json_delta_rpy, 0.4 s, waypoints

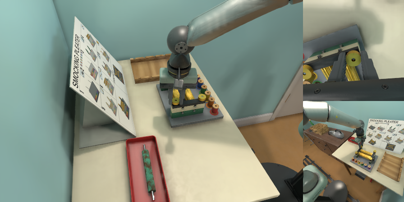R 572 -208 101, 0 0 -100, 97 -25 0, 25. Camera 761 275 612, -15 -69 -71, -98 22 -1

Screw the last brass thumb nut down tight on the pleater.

{"arm": {"position": {"x": -0.9, "y": 0.6, "z": 0.1}, "rotation": {"roll": 0.0, "pitch": 0.0, "yaw": -55.6}, "grip": 0.00}}
